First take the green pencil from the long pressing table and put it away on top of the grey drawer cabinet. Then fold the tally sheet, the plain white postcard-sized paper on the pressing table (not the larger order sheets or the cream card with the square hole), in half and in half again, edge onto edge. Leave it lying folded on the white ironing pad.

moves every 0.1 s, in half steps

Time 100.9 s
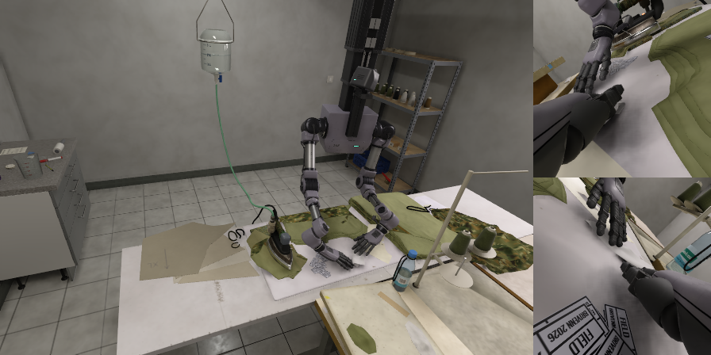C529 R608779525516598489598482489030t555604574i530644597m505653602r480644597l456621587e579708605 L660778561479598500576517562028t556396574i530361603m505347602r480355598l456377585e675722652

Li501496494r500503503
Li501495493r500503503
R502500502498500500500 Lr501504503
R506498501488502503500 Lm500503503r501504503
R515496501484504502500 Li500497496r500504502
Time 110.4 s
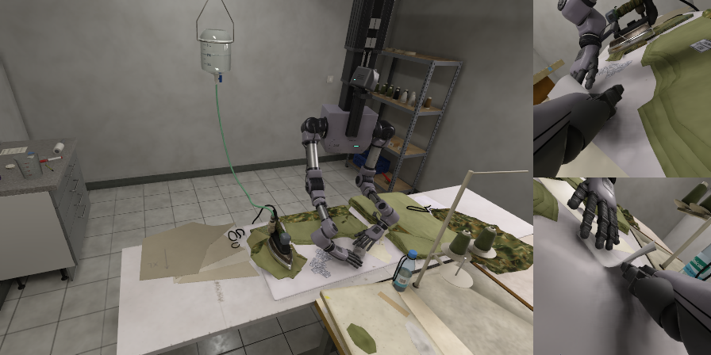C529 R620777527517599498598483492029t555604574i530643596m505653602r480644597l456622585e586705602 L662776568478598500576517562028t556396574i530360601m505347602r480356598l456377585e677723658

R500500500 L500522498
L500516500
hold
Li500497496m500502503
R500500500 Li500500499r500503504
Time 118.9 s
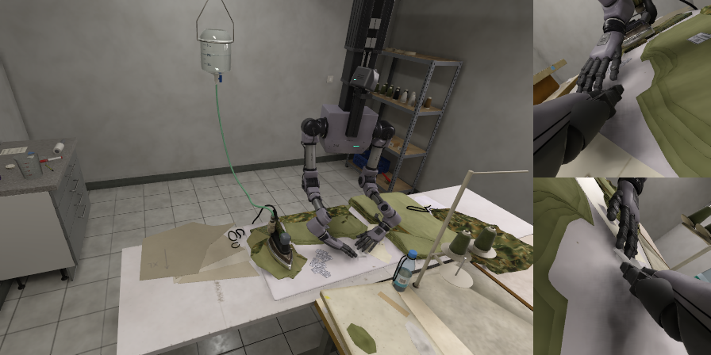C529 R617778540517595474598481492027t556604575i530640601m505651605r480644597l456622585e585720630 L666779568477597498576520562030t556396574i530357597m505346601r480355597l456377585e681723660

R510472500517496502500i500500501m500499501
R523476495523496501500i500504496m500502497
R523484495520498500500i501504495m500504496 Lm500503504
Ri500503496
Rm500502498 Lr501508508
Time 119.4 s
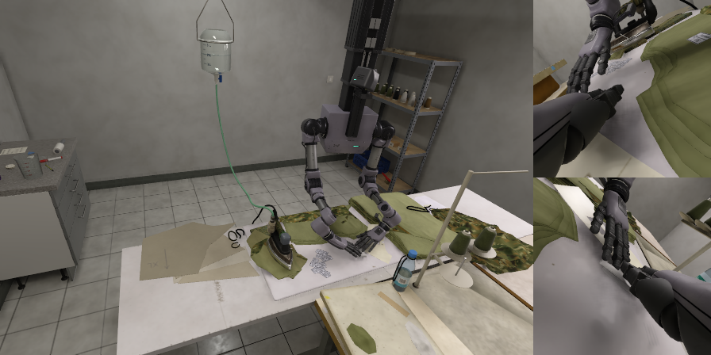C529 R621773540516598488598483492029t556604575i530642597m505653602r480644597l456622585e588717624 L666779568477597498576520562030t556396574i530357597m505346602r480355597l456377585e681723660

hold
hold
Lr501508508
R500502502
R500504502
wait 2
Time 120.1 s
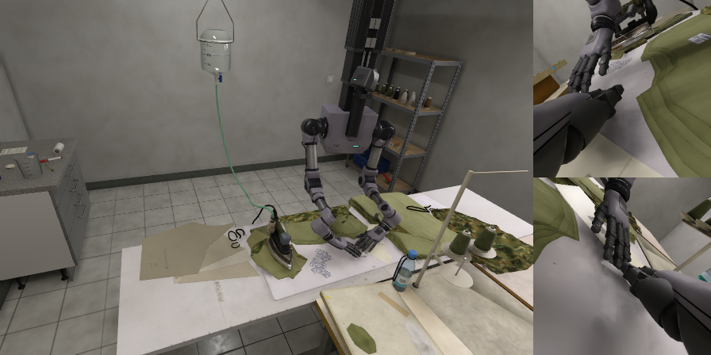C529 R621773540516598488598483492030t556604575i530643597m505653602r480644597l456622585e588717624 L666779568477597498576520562030t556396574i530357597m505347602r480355597l456377585e681723660

R501516504
R501530504
R501534504
R500530502
R500528502
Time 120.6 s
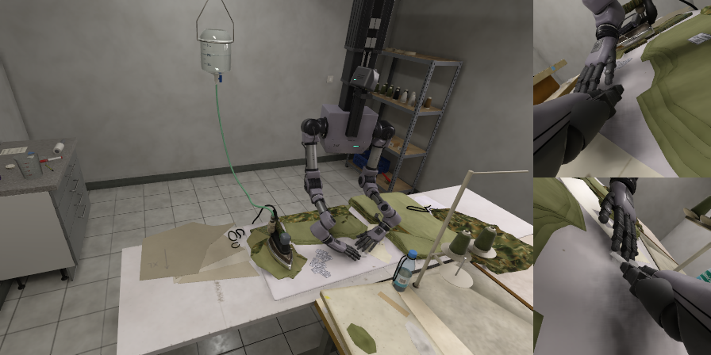C529 R621779540517598488598482492031t556604575i531645595m505655600r480644597l456622585e588717623 L666779568477597498576520562030t556396574i530357597m505347602r480355598l456377585e681723660

R499528504 Lm500503502
R499524506i500497504m500497503
Ri499495506m500495506
Ri499494508m500494508r500499501
Ri499493509m500493509
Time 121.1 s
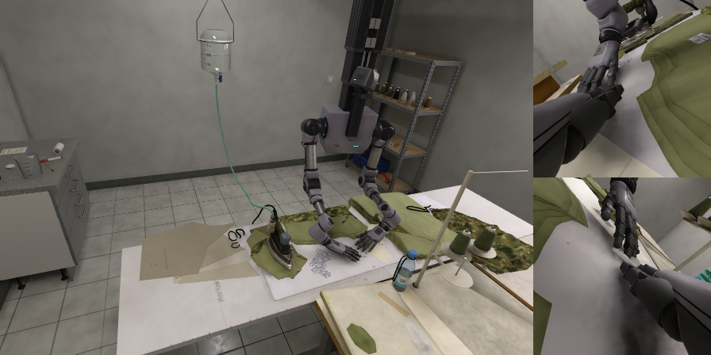C529 R621781540520597487597479492034t556604575i531647591m505658597r480644597l456622585e586717622 L666779568477597497576520562029t556396574i530357597m505347602r480356598l456377585e682723660

R499510506i499492510m500492510r500500501 Lm500502503
R501496506i499491511m500491510
R501480506i499491511m500491510 Lm500501503
R503472505i499491509m500491509
R507470505i499494506
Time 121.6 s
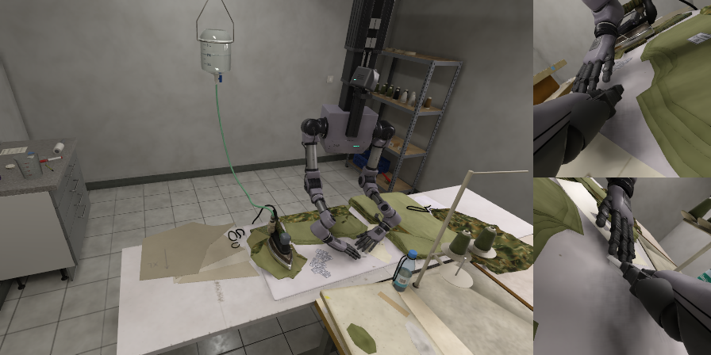C529 R622776540517598488598481492025t556604575i530638603m505648607r480645598l456622585e588717623 L666779568477597498576520562030t556396574i530357597m505346602r480355597l456377585e681723660

R522486505499500504500i500497502m500498502r500500499 Lm500501501
R532504505497500503500i500503497m500504496 Lm500501500
R524522505i501506494m500506494
R509530502i501506494m500506494 Lm500500499
R500534502m500504496
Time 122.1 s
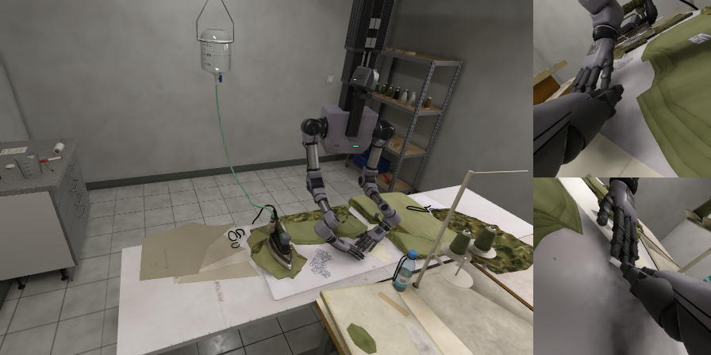C529 R626779540517598486598482492031t556604575i530644596m505655601r480645597l456622585e592716624 L666779568476597497576520562030t556396574i530357597m505347603r480356598l456377585e682723660

R501530504i500501498 Lm500500499
R503514505 Lm500500499
R504494507i500497504m500497504 Lm500500498r501506507
R503478505i499496505m500496505 Lm500500497
R499470504i500497504m500496504 Lm500498496
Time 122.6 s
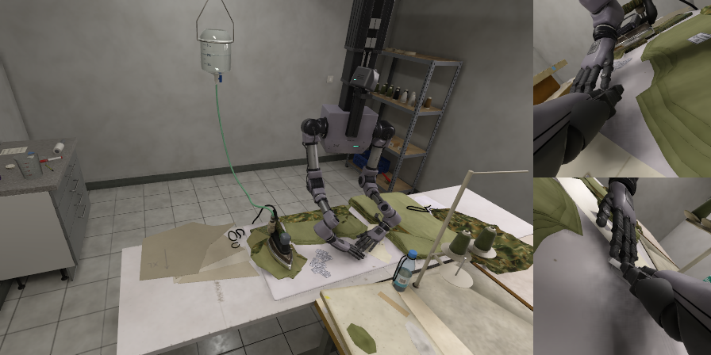C529 R626778541517598486598482492030t556604575i530643597m505654602r480645597l456622585e592717624 L666779569477597497576520562030t556396574i530357597m505346601r480355597l456377585e682723660

R489466496503498503500i500499501m500498502 Lm500497494r501507507
R477464491504498501500 Lm500499497
R464462484506498501500i500501499m500501499 Lm500501502r501508508
R460468484508500500500
R471480490 Lm500502504r501508508
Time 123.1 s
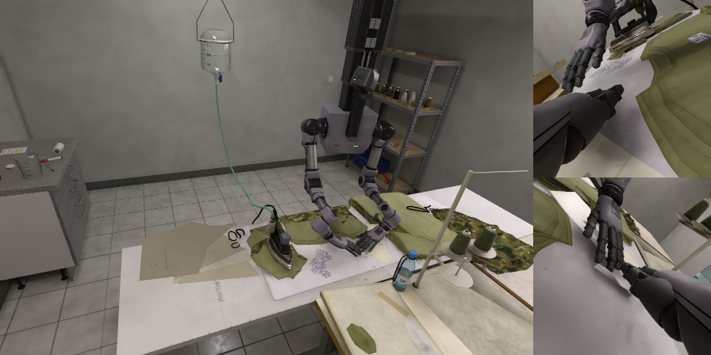C529 R619769538516598491598483492030t556604575i530643597m505653602r480645597l456622585e588716621 L666779569477597498576520562030t556396574i530357597m505346600r480355597l456377585e681723660

R489492496502500500500 Lr501509509
hold
R500502502
R498500502 L499506506
R494492499502500500500 L499496506m500501501
R485482495504500499500 L499484506
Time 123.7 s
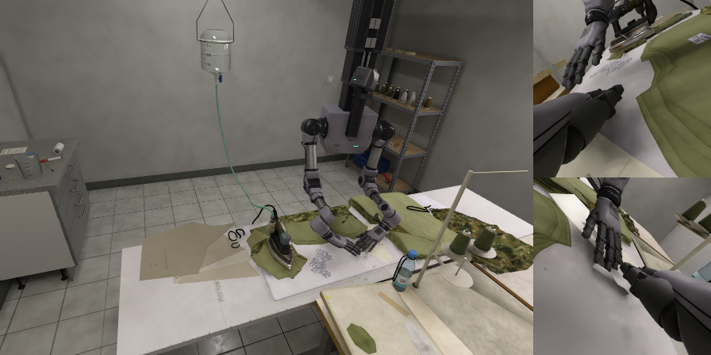C529 R618767538517598492598483492030t556604575i530643597m505653602r480645597l456622585e586716620 L666778569477597498576519562030t556396574i530357597m505346601r480357599l456377585e681723660

R480476492504498499500 L501474506
R479474490504498499500 L503466505r501503504
R481474490 L507452513r500497497
R481476490504500501500 L513440522r499493493
R480476492504500501500 L520436532
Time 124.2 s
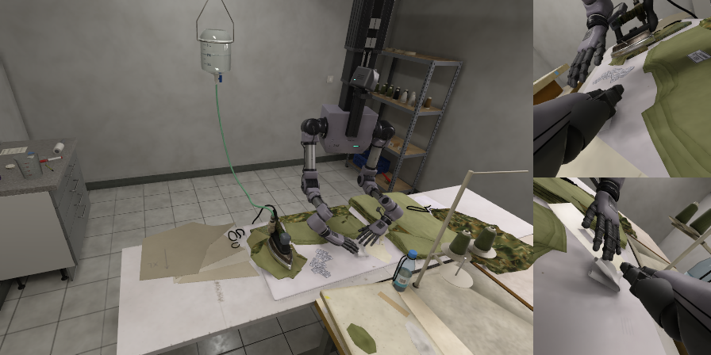C529 R614762536517598495598482492030t556604575i530643597m505653602r480645597l456622585e582715616 L667769571478598500576517562029t556396574i530357597m505347602r481361604l456377585e681723663

R480476492504500499500 L525434539r500496495
R482476492504500499500 L527434547
R482478494 L528438551r500499499
R488484494502498500500 L519460537
hold
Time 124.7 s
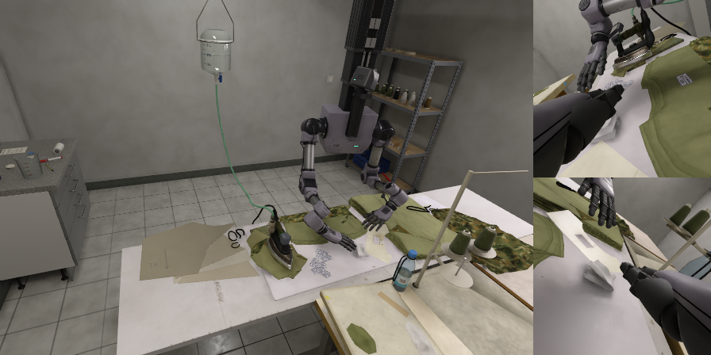C529 R609755534517598498598482492030t556604575i530643597m505653602r480645597l456622585e578713613 L674752583478598500576517562029t556396574i530357597m505347602r480355597l456377585e689723673

hold
hold
hold
hold
hold
hold
